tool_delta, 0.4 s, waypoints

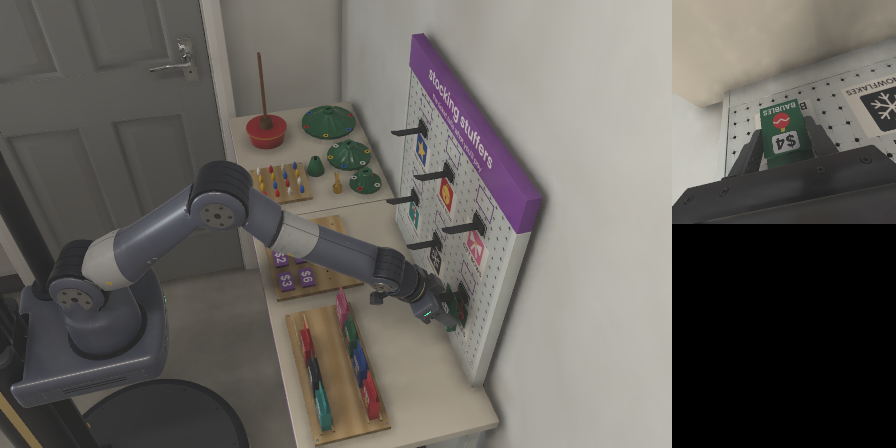R 227 1048 789, 62 77 15, -24 0 97, 55. Base. Camera 1177, 0 71 71, 100 0 0

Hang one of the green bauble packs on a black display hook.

R499499501499500499517 B500500500
